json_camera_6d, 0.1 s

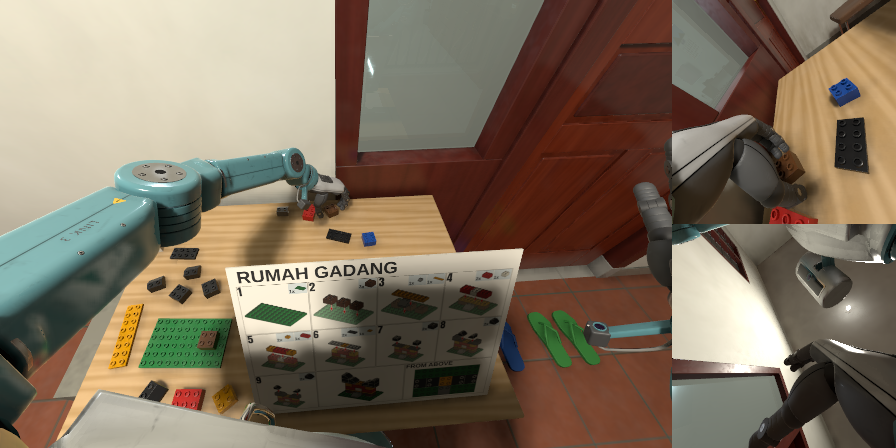R 288 -43 231, -6 -96 28, -61 -18 -77, 96, tips 15 -12 123, 21 106 124, 4 106 125. L -13 -40 761, 0 62 78, -86 39 -31, 52, tips 15 -13 124, 21 -80 125, 4 -80 125. Base. Head 10 52. Camera 585, 0 -62 -78
{"right": {"position": [0.288, -0.043, 0.231], "rotation": [-0.793, 0.216, 0.570, -0.606, -0.184, -0.774], "gripper": 0.096, "thumb": [0.015, -0.012, 0.123], "index": [0.021, 0.106, 0.124], "middle": [0.004, 0.106, 0.125]}, "left": {"position": [-0.013, -0.040, 0.761], "rotation": [0.502, 0.677, -0.539, -0.865, 0.394, -0.310], "gripper": 0.052, "thumb": [0.015, -0.013, 0.124], "index": [0.021, -0.080, 0.125], "middle": [0.004, -0.080, 0.125]}, "base": [0.000, 0.000, 0.000], "head": [0.166, 0.899]}

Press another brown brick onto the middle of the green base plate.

{"right": {"position": [0.288, -0.043, 0.232], "rotation": [-0.793, 0.216, 0.569, -0.606, -0.184, -0.774], "gripper": 0.096, "thumb": [0.015, -0.012, 0.123], "index": [0.021, 0.106, 0.124], "middle": [0.004, 0.106, 0.125]}, "left": {"position": [-0.013, -0.039, 0.762], "rotation": [0.501, 0.678, -0.538, -0.865, 0.393, -0.312], "gripper": 0.052, "thumb": [0.015, -0.014, 0.124], "index": [0.022, -0.080, 0.125], "middle": [0.004, -0.080, 0.125]}, "base": [0.000, 0.000, 0.000], "head": [0.166, 0.899]}
